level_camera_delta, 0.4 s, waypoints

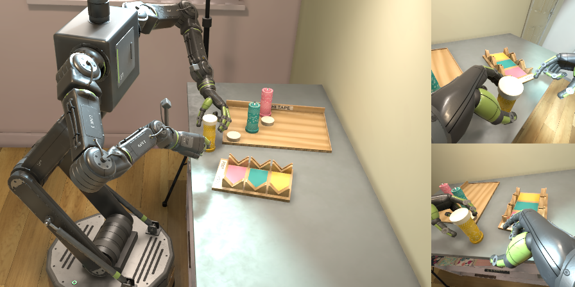R -14 986 1445, 8 70 71, 99 0 -12, 43, tips 15 7 124, 15 86 125, 6 44 74, -10 40 66, -22 39 60. L 34 989 1576, -25 68 -69, -91 9 42, 68, tips 15 -5 125, 24 -88 126, 6 -88 125, -10 -40 66, -21 -39 59. Base. Camera 1081, 3 56 83, 100 -5 0

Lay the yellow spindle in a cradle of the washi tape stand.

R500500500500500500499t500499500i500500500m500500500r500500500l501500500 L501521503452483526499t500500500i500500500m500499500l500500500
